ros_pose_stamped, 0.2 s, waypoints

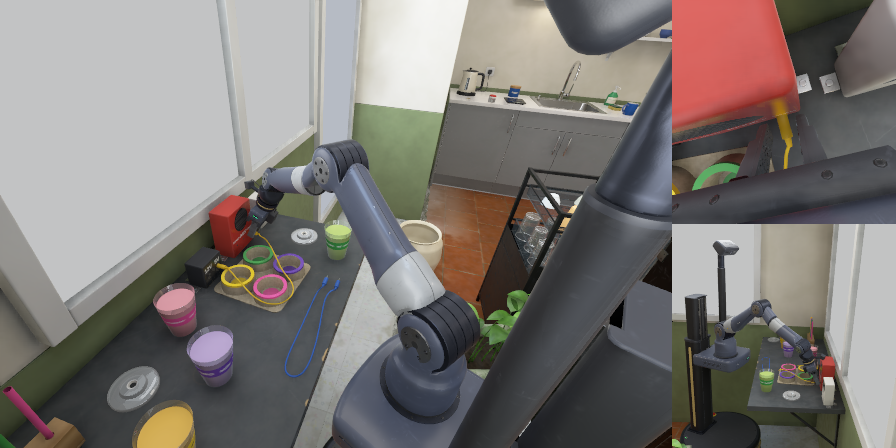R 726 -101 51, 39 16 -91, 38 -93 0, 30. Base. Camera -34 433 673, 51 -66 -55, -77 -64 5
pose: {position: {x: 0.7261, y: -0.1014, z: 0.0506}, orientation: {x: -0.959, y: -0.188, z: -0.210, w: 0.042}}
gripper: {position: 0.0298}
base: {forward: 0.0000, left: 0.0000, turn_left: 0.000}

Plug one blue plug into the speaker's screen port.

pose: {position: {x: 0.7227, y: -0.1022, z: 0.0583}, orientation: {x: -0.959, y: -0.188, z: -0.210, w: 0.042}}
